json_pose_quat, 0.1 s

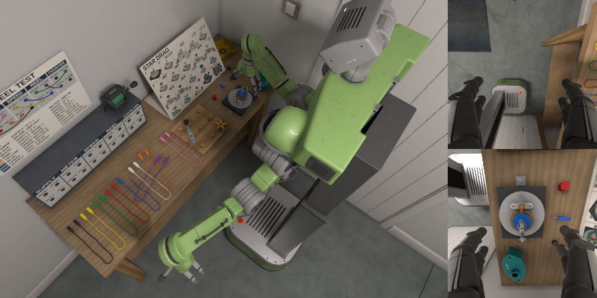R 464 -236 113, 0 0 -100, 100 1 0, 123, tips 18 -68 148, 18 71 147, -18 71 148, -18 -71 148. L 151 567 152, 1 -1 -100, 100 0 1, 126, tips 18 74 147, 18 -74 147, -18 -74 147, -18 74 147. Base. Camera -26 639 1309, 26 -39 -88, -79 -62 4
{"right": {"position": [0.464, -0.236, 0.113], "rotation": [0.000, 0.704, 0.710, 0.001], "gripper": 0.123, "thumb": [0.018, -0.068, 0.148], "index": [0.018, 0.071, 0.147], "middle": [-0.018, 0.071, 0.148], "ring": [-0.018, -0.071, 0.148]}, "left": {"position": [0.151, 0.567, 0.152], "rotation": [0.005, 0.706, 0.708, 0.001], "gripper": 0.126, "thumb": [0.018, 0.074, 0.147], "index": [0.018, -0.074, 0.147], "middle": [-0.018, -0.074, 0.147], "ring": [-0.018, 0.074, 0.147]}, "base": [0.000, 0.000, 0.000]}

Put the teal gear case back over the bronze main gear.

{"right": {"gripper": 0.126, "thumb": [0.018, -0.074, 0.147], "index": [0.018, 0.074, 0.146], "middle": [-0.018, 0.074, 0.147], "ring": [-0.018, -0.074, 0.147]}}
